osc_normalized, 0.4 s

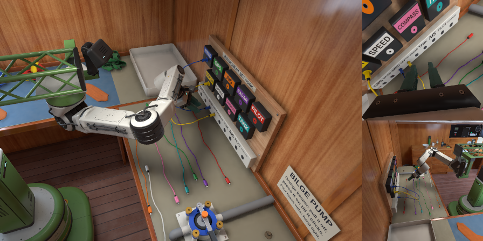R 883 -13 1031, 69 -21 -69, -47 -86 -21, 30. Base. Camera 453 -827 1865, 28 64 -71, 94 -34 5

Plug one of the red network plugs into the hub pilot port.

[-0.025, -0.535, -0.237, -0.082, 0.074, -0.450, 0.37, 0.000, 0.000, 0.000]
